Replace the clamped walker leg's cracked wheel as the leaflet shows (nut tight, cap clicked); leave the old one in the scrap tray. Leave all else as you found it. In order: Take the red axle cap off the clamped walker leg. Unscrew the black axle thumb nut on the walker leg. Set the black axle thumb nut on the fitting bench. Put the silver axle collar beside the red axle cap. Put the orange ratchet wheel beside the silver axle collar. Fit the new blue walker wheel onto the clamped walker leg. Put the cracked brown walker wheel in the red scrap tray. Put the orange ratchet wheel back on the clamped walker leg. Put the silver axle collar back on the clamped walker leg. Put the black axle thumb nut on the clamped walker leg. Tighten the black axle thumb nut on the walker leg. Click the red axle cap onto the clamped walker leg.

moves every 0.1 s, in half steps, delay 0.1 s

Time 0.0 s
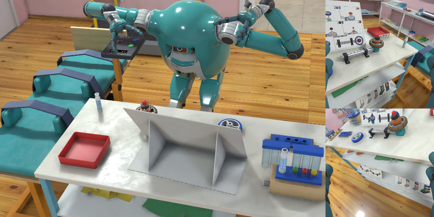C536 R439725697543534417413539471126t500425646i512574647m488574647e379727809 L552705668419519445442490581126t500575645i512426647m488426647e640757706

hold
R500494500 L501494502e495498489
R501480502e498494494 L501480502e489492472
R501462502498500501500e493490488 L501464502498500501500e485478463
R500450500e491486484 L501452502e484464461
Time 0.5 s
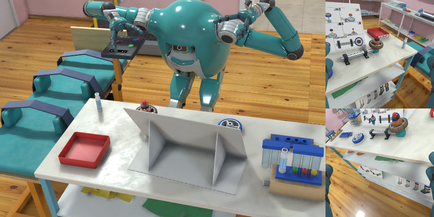C536 R439722698543534417413539471126t500425646i512574647m488574647e379727808 L553701668419519445443490581126t500575645i512426647m488426647e638756703

R500450500e493480483 L501450502e486458467
R500454500e495476487 L500454500e487458475
R500458500e496472491 L500458500e487462479
R500462500e497474493 L499464498e486466482
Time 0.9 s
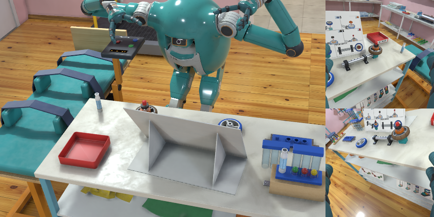C536 R439711698543534416412538470126t500425646i512574647m488574647e377722805 L553691668419518445443491581126t500575645i512426647m488426647e635747696

R499478498e498482494 L498476496502500499500e485478485
R498496496502500499500e498502490 L498494496e483494485
Re498510490 L497502499502500499500e492504490
L499502498
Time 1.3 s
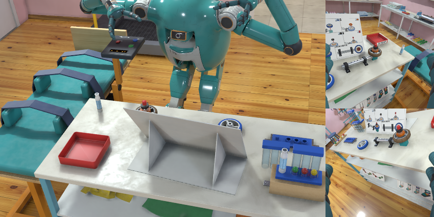C536 R439707697543534417413539470126t500425646i512574647m488574647e377719803 L552687668419519445443490581126t500575645i512426647m488426647e632742692

hold
hold
E500542
hold
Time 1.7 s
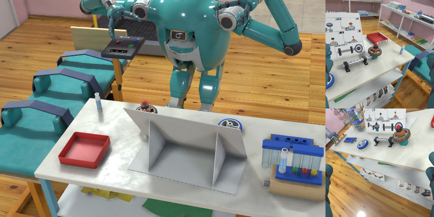C536 R439707697543534417413539471126t500425646i512574647m488574647e376720802 L552687668419519445443490581126t500575645i512426647m488426647e632743692

hold
hold
hold
hold
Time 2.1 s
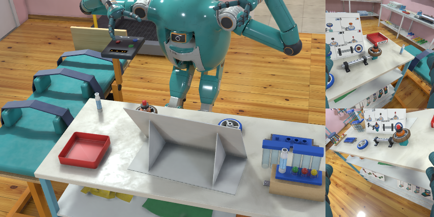C536 R439707697543534417413539471126t500425646i512574647m488574647e376720802 L552687668419519445443490581126t500575645i512426647m488426647e632742692

hold
B503503502
B510509507
B517515512
B522521516
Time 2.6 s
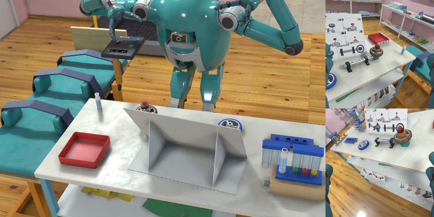C536 R441707694544534417413539469126t500425646i512574647m488574647e377720799 L555686666420519444441490580126t500575645i512426647m488426647e633742691

B527526520
B532530523
B535533525
B536535526
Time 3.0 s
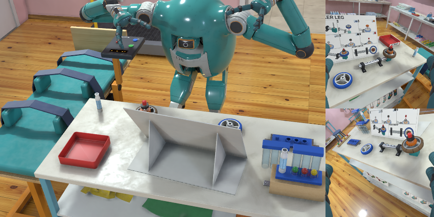C536 R452707672550534420415539464126t500425646i512574647m488574647e381720775 L567686651423519439436490576126t500575645i512426647m488426647e643742683

B536536526
B536535526
B534533525
B531530523
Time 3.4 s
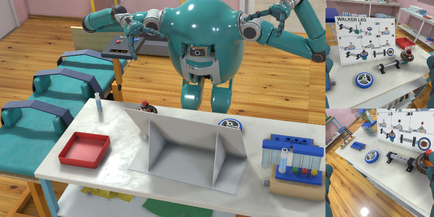C536 R468707646556534425418539457126t500425646i512574647m488574647e389720743 L585687634429519433430490571126t500575645i512426647m488426647e658742672

B527526520
B522520516
B516515512
B510509507
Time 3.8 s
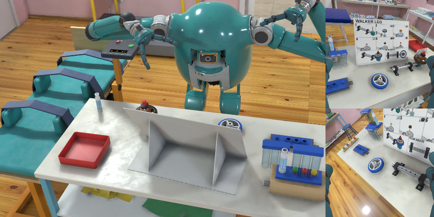C536 R481707628560535428421539453126t500425646i512574647m488574647e397720719 L598687624432519429426490567126t500575645i512426647m488426647e670742665

hold
hold
hold
hold
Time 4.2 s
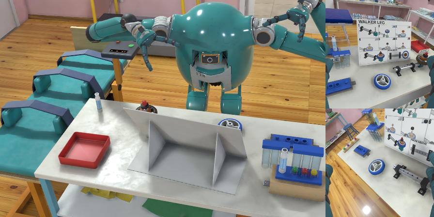C536 R482707627561534428421539452126t500425646i512574647m488574647e398720715 L600687623433519428426490567126t500575645i512426647m488426647e672742664

hold
hold
hold
hold
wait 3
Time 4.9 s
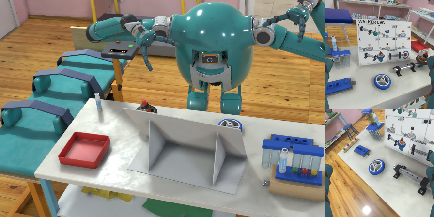C536 R482707626561534428421539452126t500425646i512574647m488574647e398720715 L600687623433519428426490566126t500575645i512426647m488426647e672742664

Rt500501500i500499500m500499500
R497504496t500509500i500491500m500491500
R495506495t500512500i500488500m500488500
Rt500511500i500489500m500489500
Rt500508499i500490499m500490499
Rt500507500i500489500m500489500
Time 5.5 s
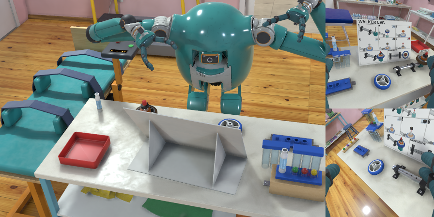C536 R482708626561534428421539452109t500436646i512562647m488562647e398720715 L600687623433519428426490566126t500575645i512426647m488426647e672742664

Rt500506500i500489500m500489500
Rt500506500i500488500m500488500
Rt500507500i500489496m500489496
R502500498t500508500i500489492m500489492
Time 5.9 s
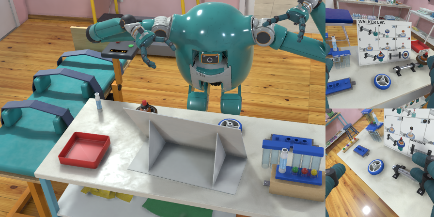C536 R482708626561534428421539452088t500444646i512549647m488549647e398720715 L600687623433519428426490566126t500575645i512426647m488426647e672742664

Rt500508500i500487485m500487485
Rt500509497i500488487m500488487
Rt500509493i500489492m500489492
Rt500509490i500490497m500490497
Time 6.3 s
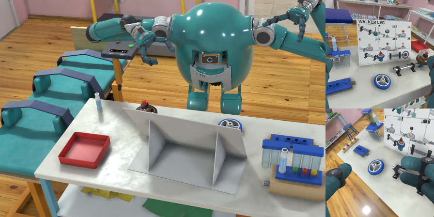C536 R482708625561534428421539452062t500454645i512532634m488532634e398720715 L600687623433519428426490566126t500575645i512426647m488426647e672742664

Rt500512486i500494499m500494499
Rt500511490i500495500m500495500
Rt500508494i500495500m500495500
Rt500506498i500495500m500495500
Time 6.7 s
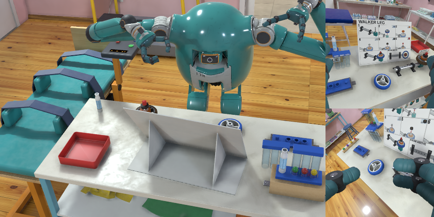C536 R482708625561534428421539452039t500468631i512524631m488524631e398720715 L600687623433519428426490566126t500575645i512426647m488426647e672742664

Rt500505500
Rt500506500
Ri500499499m500499499
R500502498t500508497i500495498m500495498
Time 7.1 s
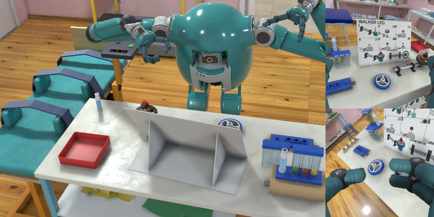C536 R482708625561534428421539452027t500475630i512519631m488519631e398720715 L600687623433519428426490566126t500575645i512426647m488426647e672742664

R497504494502502500500t500501500i500499500m500499500
R492504491506502499500t500505498i500496499m500496499e498506490
R490504489508502497500t500500501i500503501m500503501e500510486
R489506486508504497500t500500501e500508486
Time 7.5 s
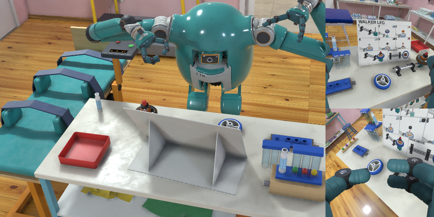C536 R481708624560536428421540453020t500480628i512517630m488517630e398720714 L600687623433519428426490566126t500575645i512426647m488426647e672742664

R489510484510504498500i500503501m500503501e501506480
R489512482514504498500e500508474
R486514478516504497500e499508472
R486514476516504497500e501508469
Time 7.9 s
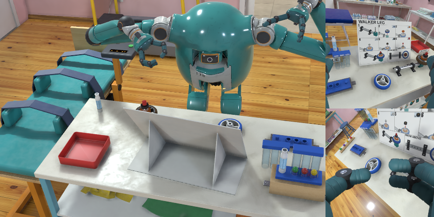C536 R479710621559540430421545459022t500480629i512519630m488519630e398722709 L600687623433519428426490566126t500575645i512426647m488426647e672743664

R488516476518504497500e502506465
R489520473520504499500e503506459
R491522473520504501500e505502457
R493522473523504502500e505498455
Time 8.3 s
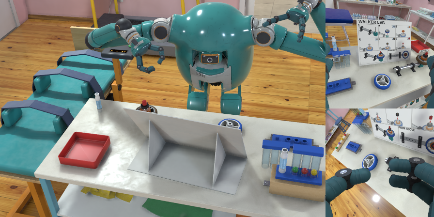C536 R476714615558548435421552468022t500480629i512519630m488519630e399724701 L600687623433519428426490566126t500575645i512426647m488426647e672742664

R496524474525504502500e506496452
R498522474525504504500e508492450
R500522474524504508500e509488448
R500522476524504510500
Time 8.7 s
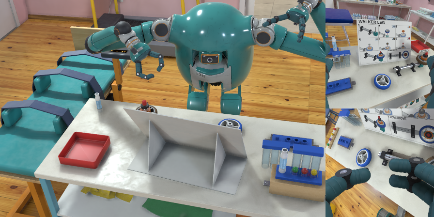C536 R475720610555561443419555480022t500480629i512519630m488519630e400723691 L600687623433519428426490566126t500575645i512426647m488426647e672742664

R501520480526504510500
R501516482526504512500e516474449
R499516484525506516500e516468453
R495512485523506518500e517466457
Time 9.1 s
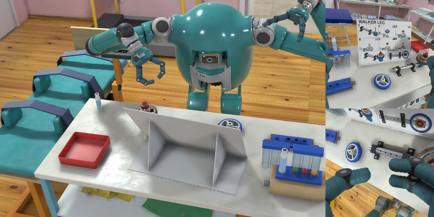C536 R475725605548575455414550492022t500480629i512519630m488519630e404719679 L600687623433519428426490566126t500575645i512426647m488426647e672742664

R494508487521506519500e519464458
R492504489521508519500e520460462
R490500491520508521500e521456466
R489496494518508521500e521454470
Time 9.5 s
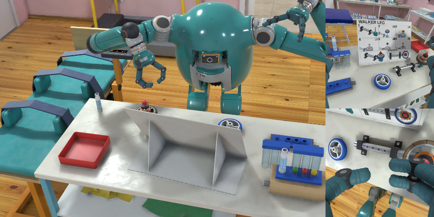C536 R473727602534588467408538505022t500480629i512519630m488519630e408710670 L600687623433519428426490566126t500575645i512426647m488426647e672742664

R487494494516510522500e520458474
R483490497514510520500e519460479
R484488499512510520500e517464481
R484486499511510518500e518464485 Le500500502
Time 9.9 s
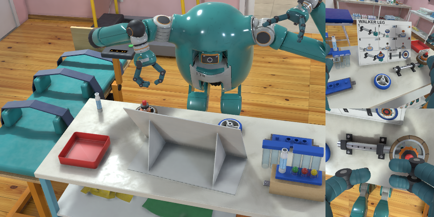C536 R470726601518596477403521515022t500480629i512519630m488519630e412701664 L600687623433519428426490566126t500575645i512426647m488426647e672742664

R484484501509508517500e516466489
R486486500507508515500e515472491
R486484500506508513500e513474494
R488488502506508511500e511480494
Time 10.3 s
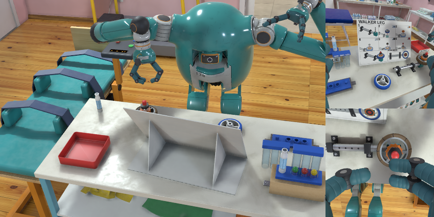C536 R466723601503598482403507523022t500480629i512519630m488519630e416694661 L600687623433519428426490566126t500575645i512426647m488426647e672742664

R492488501503506508500e508484497
R494494501501502506500e504490499
Re502496500
hold
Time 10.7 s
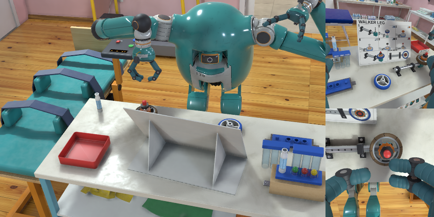C536 R464720602496599485404501527022t500480629i512519630m488519630e418690661 L600687623433519428426490566126t500575645i512426647m488426647e672742664

hold
R500498500500502500500
hold
R500506500502500500500
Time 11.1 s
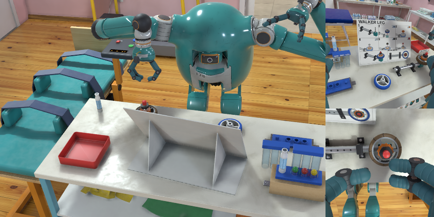C536 R464720602496599485404500527022t500480629i512519630m488519630e418690661 L600687623433519428426490566126t500575645i512426647m488426647e672742664

R496522503506500501500
R492542503511500504500
R488562504515500506500
R487572506517500505500
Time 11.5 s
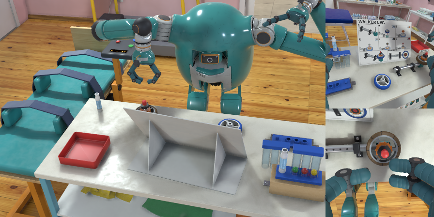C536 R463725602494599490404497527022t500480629i512519630m488519630e418692660 L600687623433519428426490566126t500575645i512426647m488426647e672742664

R487574506517500505500
R491566506513500504500
R496554503e496512499
R498536500502500500500e496508503
